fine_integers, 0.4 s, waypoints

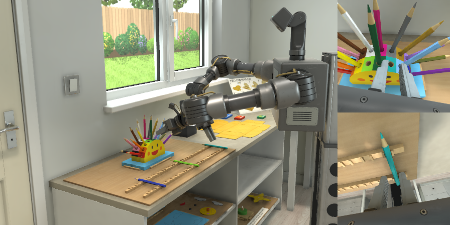R 426 -272 66, -46 19 -87, -38 -92 0, 22. L 662 -46 153, 79 -33 -51, -47 -87 -16, 22. Base. Camera 284 1664 614, 19 -96 -20, -98 -19 -2
42626,-27242,6562,-28835,5762,7760,2163,66218,-4571,15263,25330,-7639,14950,2163,0,0,0

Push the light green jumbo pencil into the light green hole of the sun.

42620,-27258,6552,-28836,5759,7757,2163,59758,-821,13411,28394,-7371,8730,2163,-4,0,-3
